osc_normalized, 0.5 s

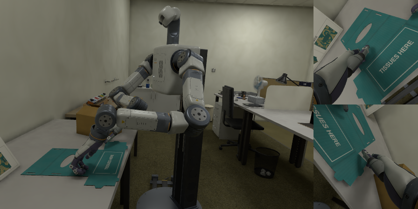R 403 106 18, -3 -29 -96, 99 -11 0, 0, tips 64 96 80, 22 79 105, 5 84 111, -13 78 106, -31 68 91. L 532 356 9, -20 15 -97, -79 56 25, 0, tips 64 -96 79, 23 -80 105, 4 -82 110, -13 -79 106, -32 -68 91. Base. Camera 612 1052 394, -41 -89 -18, -91 41 5

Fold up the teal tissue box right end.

[0.114, 0.280, 0.138, 0.394, -0.024, 0.054, 1.00, 0.000, 0.000, 0.000, 0.006, 0.001, -0.002, 0.000, 0.000, 0.000, 0.000, 0.000, 0.000, 0.000, 0.000, 0.000, 0.000, 0.000, 0.000, 0.000, 0.000, 0.000, 1.00, 0.000, 0.000, 0.000, 0.000, 0.000, 0.000, 0.003, -0.008, 0.007, 0.000, 0.000, 0.000, 0.000, 0.000, 0.000, 0.000, 0.000, 0.000]
